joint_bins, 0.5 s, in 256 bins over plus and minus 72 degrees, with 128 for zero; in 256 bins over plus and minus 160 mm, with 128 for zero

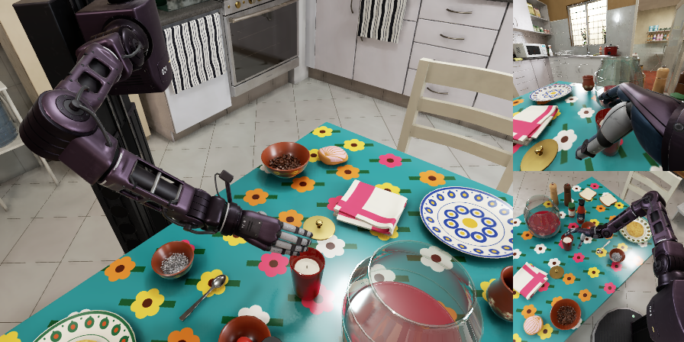R joints 13 94 -62 102 115 28 27, 433 -446 145, 60 43 -68, 72 -66 22, 81, tips 12 -10 103, 18 89 104, 3 90 105, -11 90 102, -23 87 86. Torso joints 688. Camera 417 -933 693, -6 78 -62, 100 2 -8

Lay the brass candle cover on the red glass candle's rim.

136 122 140 124 116 92 107 255 128 128 128 128 128 128 128 128 128 128 128 128 128 128 128 128
